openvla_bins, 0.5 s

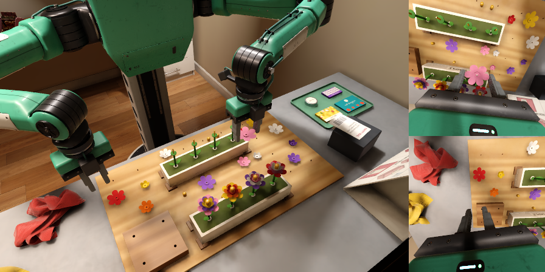R -252 109 626, 4 71 70, 79 -46 41, 25. L 117 -10 729, 5 71 70, 87 -38 32, 56. Base. Camera 709, -5 -71 -70

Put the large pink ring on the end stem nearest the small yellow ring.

128 128 128 128 128 128 58 35 115 118 128 128 128 125 128 128 128
